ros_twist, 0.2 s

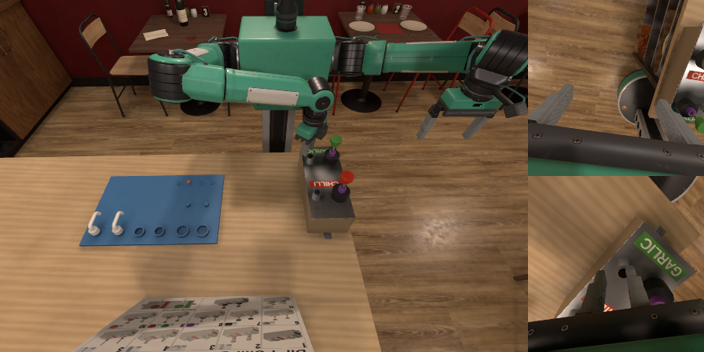R 408 75 164, 0 -1 -100, -79 61 -1, 26. L 501 402 316, 0 0 -100, 0 -100 0, 110. Base. Camera 987 -63 758, -62 -1 -79, -1 100 -1

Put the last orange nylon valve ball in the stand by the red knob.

right_twist: {linear: {x: 0.015, y: -0.224, z: 0.017}, angular: {x: 0.00, y: 0.00, z: 0.00}}
right_gripper: {position: 0.026}
left_twist: {linear: {x: -0.001, y: -0.002, z: 0.001}, angular: {x: 0.00, y: 0.00, z: 0.00}}
left_gripper: {position: 0.110}
cmd_vel: {linear: {x: 0.000, y: 0.000}, angular: {z: 0.00}}
